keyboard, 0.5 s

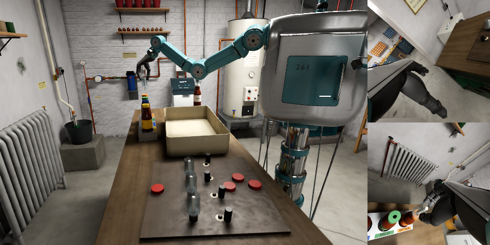R -236 163 1239, 1 100 -1, -88 1 47, 27, tips 15 25 124, 24 67 125, 7 67 125. L 508 193 475, 0 100 0, 37 0 93, 96, tips 15 12 123, 21 -106 124, 4 -106 125. Base. Camera 453, -1 34 94, 100 1 0

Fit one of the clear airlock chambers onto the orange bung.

R> a9 f22 w23 e2 x15
